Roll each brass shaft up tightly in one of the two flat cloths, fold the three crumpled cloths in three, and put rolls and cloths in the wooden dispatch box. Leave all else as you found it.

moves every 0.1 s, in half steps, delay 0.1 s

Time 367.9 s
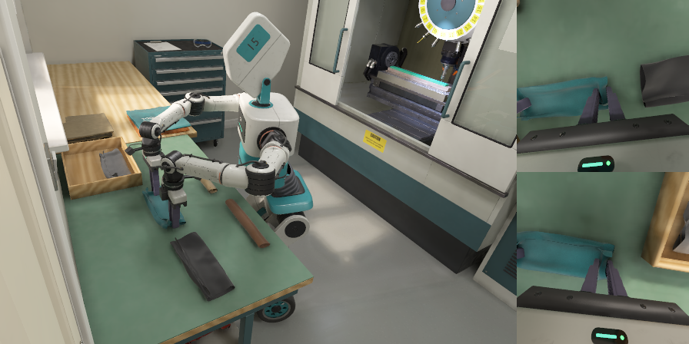C531 R412708544504600493450508586018e440638617 L440708497496600506550507414019e511632462

R503502495500500500491 L496502507502500501491
R502502494500500500494 L496504507500500500494
R502502492500500500494 L494502509500502500494
R503502495500500500494 L494504507
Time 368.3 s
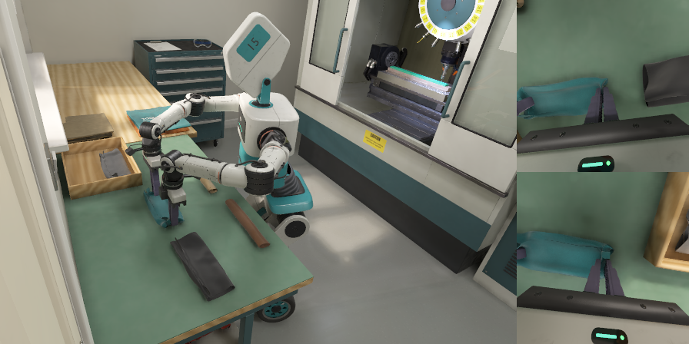C531 R413708543504600493450508586011e440638616 L440707499496600507550508414004e510631463

R503502497500500500494 L494504507
R501502496500500500495 L496504507
R501502498
hold
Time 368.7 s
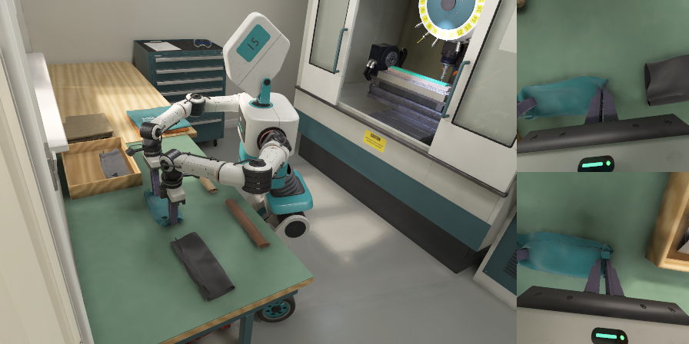C531 R414708542504600493450508586008e441638615 L439707499497600506550507414004e508631463

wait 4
R500500500 L497502503
L497500503
R500496500 L499496504
R500492500 L499492502
